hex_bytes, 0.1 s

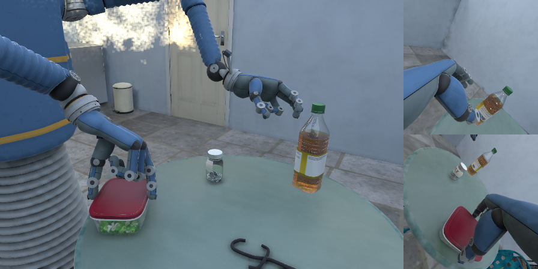R -206 438 704, 1 94 -34, 100 -1 0, 91, tips 27 -5 198, 27 153 200, 11 70 113, -18 64 100. L 280 309 1025, 29 45 -84, -95 0 -32, 99, tips 27 -12 198, 42 -137 200, 11 -138 200, -19 -64 106. Camera 1233, 0 36 93, 100 -1 0

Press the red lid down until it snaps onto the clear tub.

7F68007E880080080082F8008008008008008008008027EC8008077F38008008008008008005A7800800800800800800800800800800800800
